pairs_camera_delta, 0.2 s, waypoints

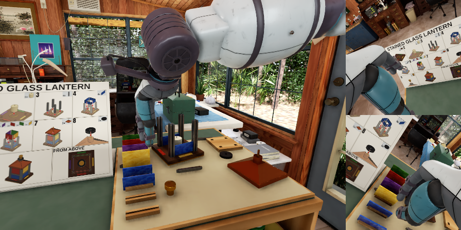R -64 56 468, -2 95 32, -28 -32 91, 13, tips 21 42 153, 33 74 155, 9 75 154. L -365 -102 241, 0 97 26, 57 21 -79, 119, tips 22 14 152, 30 -130 154, 6 -130 154. Base. Camera 311, 0 -97 -26

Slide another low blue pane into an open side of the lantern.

R: position x=-9 y=+39 z=-19 rotation rx=-0.2 ry=+2.5 rz=+0.2 grip=+1 thumb thumb_x=-1 thumb_y=+0 thumb_z=+0 index index_x=+0 index_y=+0 index_z=+0 middle middle_x=+0 middle_y=+0 middle_z=+0 | L: position x=+0 y=+1 z=+0 | base forward=+0 left=+0 turn_left=+0.0
